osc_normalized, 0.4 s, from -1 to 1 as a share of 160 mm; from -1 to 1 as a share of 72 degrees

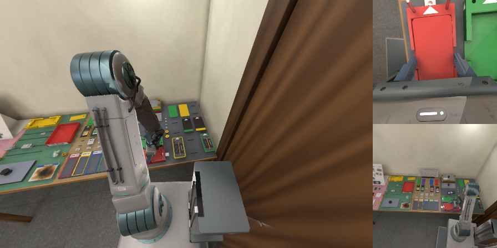R 142 -302 36, 35 5 -94, 15 -99 0, 75. Base. Head -91 47. Camera -78 71 704, -1 -68 -74, -100 2 0

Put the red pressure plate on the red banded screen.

[0.000, 0.000, 0.000, 0.000, 0.000, 0.000, -0.55, 0.000, 0.000, 0.000, 0.000, 0.000]
